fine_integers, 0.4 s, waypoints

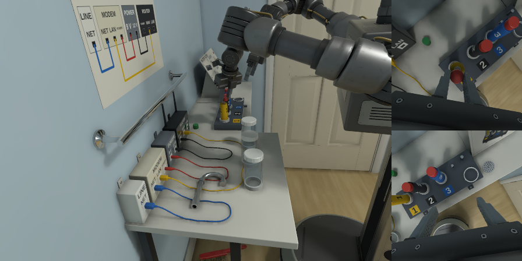R 517 -300 197, 32 -3 -95, -9 -100 0, 81. L 578 -79 157, 27 -23 -93, -65 -76 0, 26. Camera 239 904 528, 41 -79 -45, -91 -41 -10
51745,-30048,19748,30764,-1420,5144,8073,57842,-7910,15721,27872,-10278,5178,2586

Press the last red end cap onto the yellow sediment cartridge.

51753,-30096,19731,30770,-1444,5121,8073,58794,-8764,14154,27877,-10284,5179,1501
